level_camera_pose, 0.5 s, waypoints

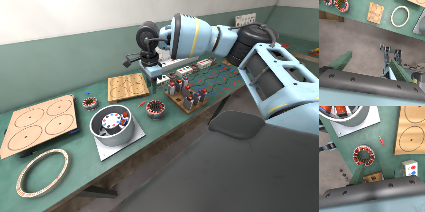R -38 311 393, -2 100 0, -49 -1 87, 44. L -438 29 -212, 0 100 0, 81 0 59, 110. Base. Head -36 48. Camera 462, 0 74 67, 100 0 0
R490578348498600500451499587044 L391507197500600500581500559110 B500500500 E500500

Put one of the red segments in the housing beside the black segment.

R518581377499600500443499582044
